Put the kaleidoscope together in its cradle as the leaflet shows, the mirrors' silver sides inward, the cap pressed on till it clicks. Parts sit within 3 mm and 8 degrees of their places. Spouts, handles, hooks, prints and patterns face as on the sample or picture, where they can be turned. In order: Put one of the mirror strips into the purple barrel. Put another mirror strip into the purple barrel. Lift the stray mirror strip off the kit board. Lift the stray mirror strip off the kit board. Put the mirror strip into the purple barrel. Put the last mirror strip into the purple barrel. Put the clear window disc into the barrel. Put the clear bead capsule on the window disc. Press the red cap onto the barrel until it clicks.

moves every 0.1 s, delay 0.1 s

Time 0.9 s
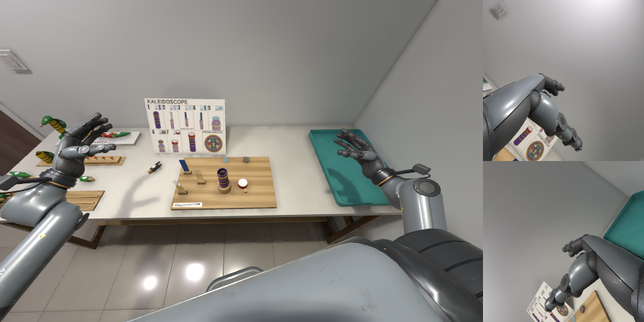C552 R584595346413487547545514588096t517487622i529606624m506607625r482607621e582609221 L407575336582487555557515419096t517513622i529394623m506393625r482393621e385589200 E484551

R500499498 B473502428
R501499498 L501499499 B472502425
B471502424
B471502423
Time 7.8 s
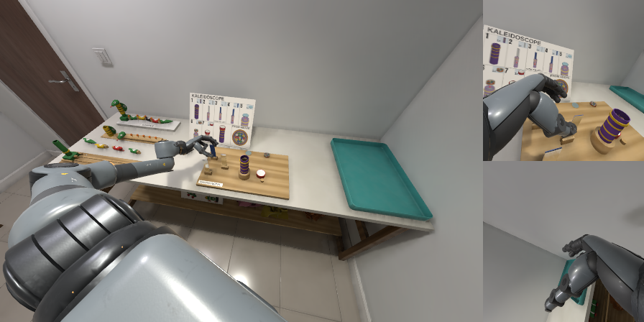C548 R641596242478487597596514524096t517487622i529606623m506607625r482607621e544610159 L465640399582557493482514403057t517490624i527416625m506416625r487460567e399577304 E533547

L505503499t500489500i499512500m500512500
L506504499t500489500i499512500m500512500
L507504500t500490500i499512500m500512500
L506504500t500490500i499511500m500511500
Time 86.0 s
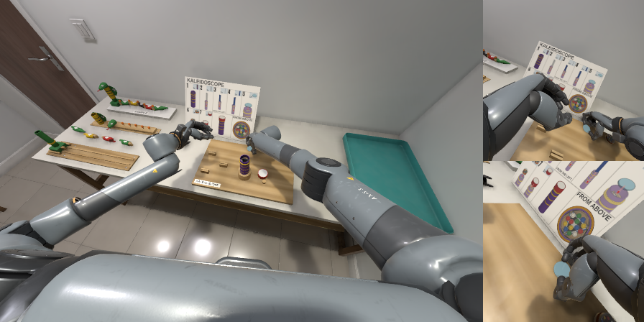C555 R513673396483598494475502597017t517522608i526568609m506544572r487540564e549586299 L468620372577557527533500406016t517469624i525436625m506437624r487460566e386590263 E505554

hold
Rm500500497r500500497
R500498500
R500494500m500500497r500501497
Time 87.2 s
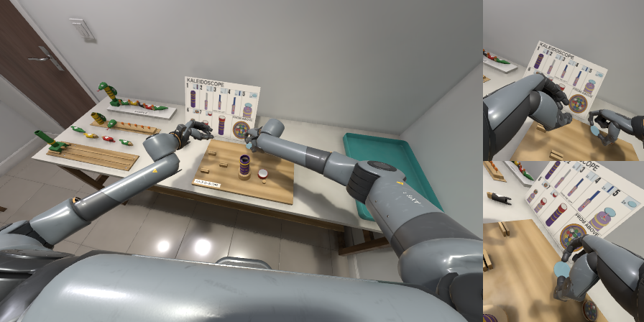C555 R510654384484599494471501596017t517522608i526568609m506544565r487541559e577585295 L468620372577557527533500406016t517469624i525436625m506437624r487460566e386590263 E505554

R491463462499496500500
R491463463498495500500
R491464464498495500500
R491466465499496500500
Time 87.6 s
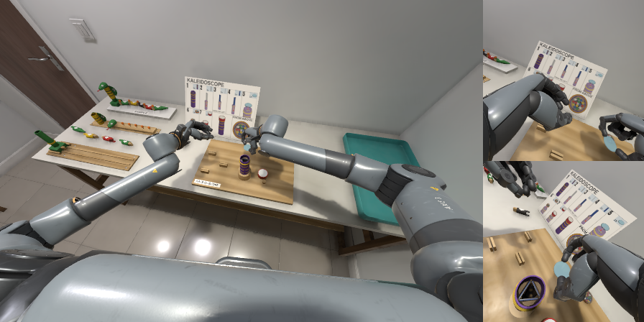C555 R507638368484599493465502594017t517522608i526568609m506544565r487541558e591581290 L468620372577557527533500406016t517469624i525436625m506437624r487460566e386590263 E505554

R493472469499496500500
R494480474498496500500
R496492483
R497504491499498500500
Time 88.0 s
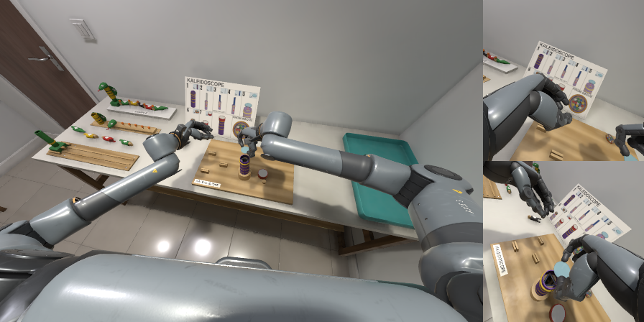C555 R504627355485598491461502592017t517522608i526568609m506544565r487541558e597578287 L468620372577557527533500406016t517469624i525436625m506437624r487460566e386590263 E505554

R498516496
R499522499500499500500
R500520499500499500500
R501514499
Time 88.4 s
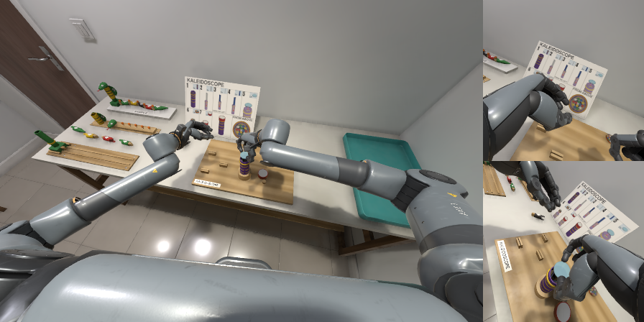C555 R504634353485598490459503591017t517522608i526568609m506544565r487541558e597580286 L468620372577557527533500406016t517469624i525436625m506437624r487460566e386590263 E505554

R500506500
hold
hold
R500503501500500499500
R500505501500500498500i500497499r500501499
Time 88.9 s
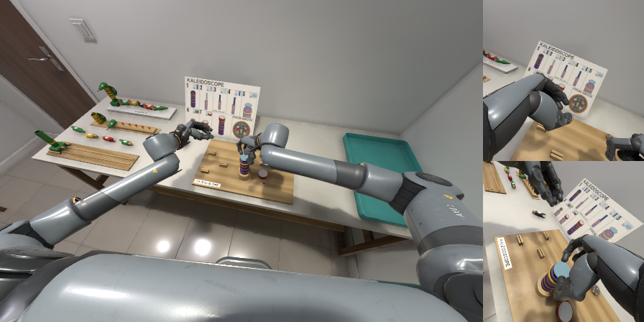C555 R504636353485598490459503591017t517522608i526568609m506544565r487541558e597582285 L468620372577557527533500406016t517469624i525436625m506437624r487460566e386590263 E505554

R500504501t500501500i500499500r500501500
R500503500t500499500i500501500r500499500
Rt500498500r500499501
Rt500497500i500502500
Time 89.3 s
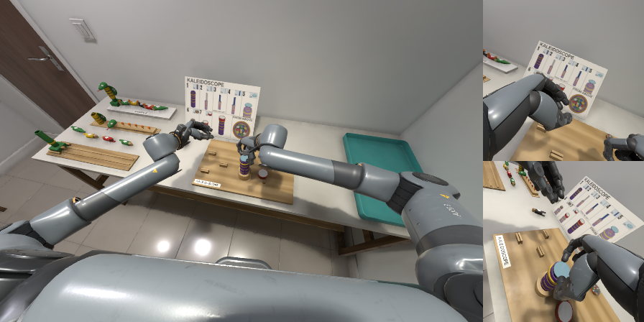C555 R504638354487599490459504591018t517522608i526568610m506544565r487542558e596583286 L468620372577557527533500406016t517469624i525436625m506437624r487460566e386590263 E505554

Rt500497500i500503500
Rt500495500i501507500m500500502r500500501
R500497500t500498500i501507500m500500505r500499504
R500492500i500506500m500500506r500499506
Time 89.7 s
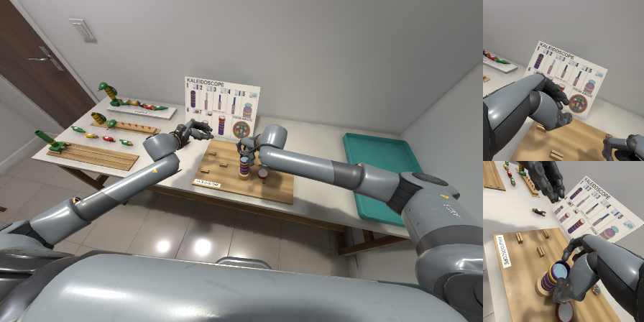C555 R504638354487599490459504591023t517518608i526572609m506544565r487541559e596583286 L468620372577557527533500406016t517469624i525436625m506437624r487460566e386590263 E505554

R500485500t500501499i500502499m500500506r500500505
R500481500i500499499m500500505r500500504e503489504
R500484500i500498500e503489504
R500490499m500500502
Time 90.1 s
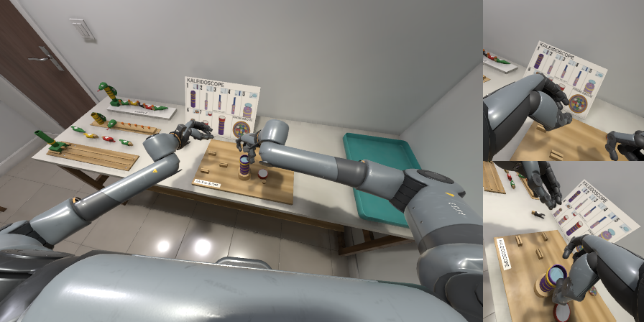C555 R504633354487599490459503591026t517517608i527576609m506544573r487540565e597580286 L468620372577557527533500406016t517469624i525436625m506437624r487460566e386590263 E505554

R500495500
hold
hold
hold
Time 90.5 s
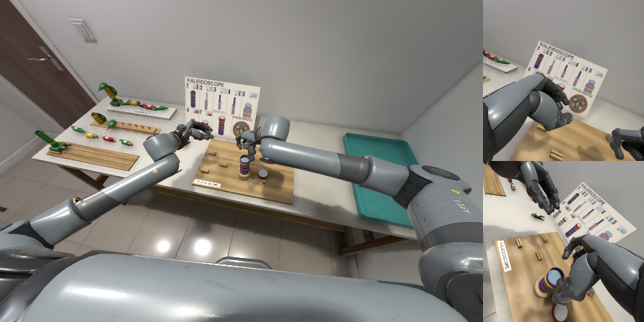C555 R504630354487599490459504591025t517517607i527575609m506544575r487540566e597578287 L468620372577557527533500406016t517469624i525436625m506437624r487460566e386590263 E505554

Rt500500501i500501502
Rt500496508i500507510
Rt499485514i501518515
Rt500475513i502524512
Rt500476507
Ri501509500
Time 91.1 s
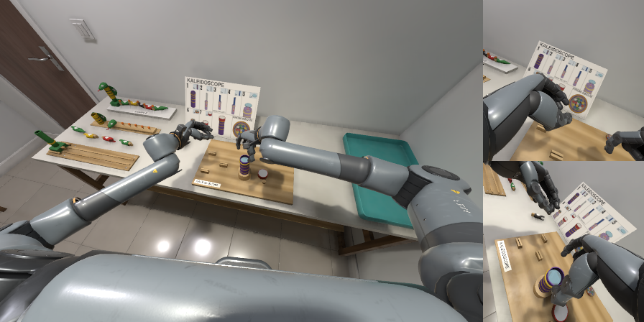C555 R504630354487599490459504591050t516503621i528595625m506544575r487540566e597578287 L468620372577557527533500406016t517469624i525436625m506437624r487460566e386590263 E505554

Ri501504499
Rt500497499
L500500500
hold
R501500500t500505502i499495501
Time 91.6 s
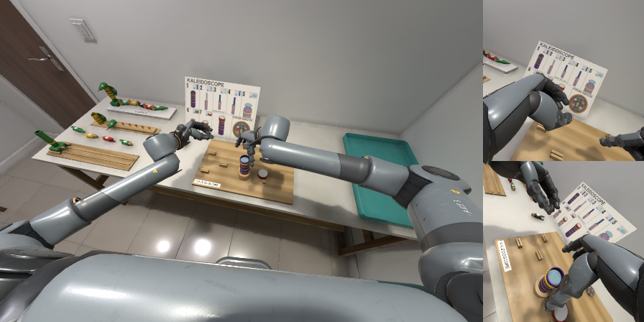C555 R504630354487599490459504591070t516487622i529604624m506544575r487540566e597578287 L468620372577557527533500406016t517469624i525436625m506437624r487460566e386590263 E505554

R503501502500502500500t500511502i499489501
R506503504499504502500i499490500
R509505506498507503500t500511501i499492499
R514507508498510505500i499492499
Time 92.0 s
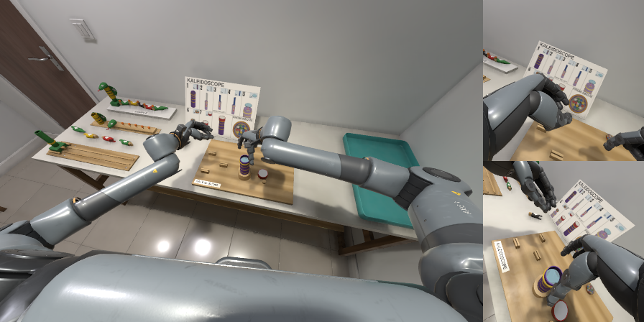C555 R506631355485598490463504593055t516496624i528592625m506544575r487540566e598579286 L468620372577557527533500406016t517469624i525436625m506437624r487460566e386590263 E505554

R517508511498513506500i499489500
R519509512498515507500t500504498i499495500
R520511512497516508500t500507499i499495500
R520511513498516508500t500509500
